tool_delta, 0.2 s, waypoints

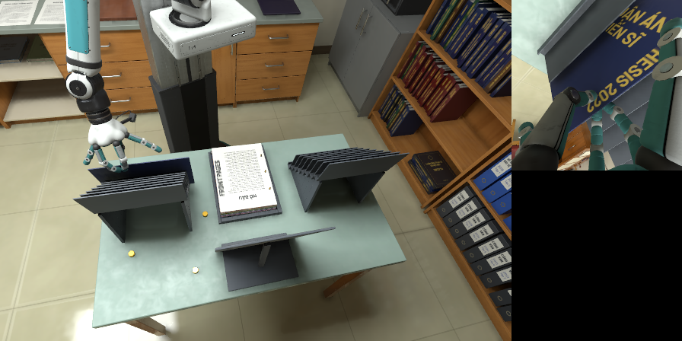R -356 733 502, 19 91 -38, 12 -40 -91, 13, tips 0 -14 147, 112 -37 129, 9 12 146, -9 12 146, -113 -37 129. Base. Camera 978, 6 82 57, 100 -8 0

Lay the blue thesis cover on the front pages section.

R500500500500500500491t500505500i500501500m497496500r503496500l500500500 B500500500
